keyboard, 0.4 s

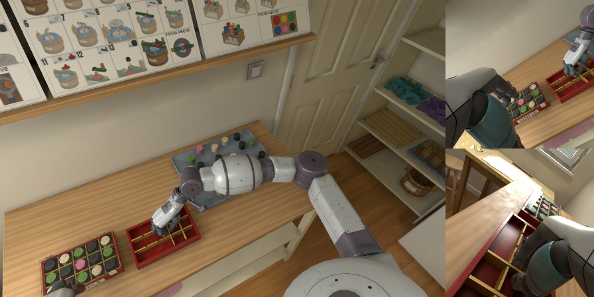R -203 986 436, -6 100 -3, -86 -6 -51, 2, tips 21 45 153, 33 69 154, 9 67 155. L -308 693 92, 1 100 1, 48 0 -88, 119, tips 21 14 152, 30 -130 154, 6 -130 154. Base. Camera 1024, 1 75 66, 100 -1 0

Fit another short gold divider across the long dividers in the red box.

R> d5 r36 w6 z18 thumb 0 -9 0 index 0 9 0 middle -1 14 -1
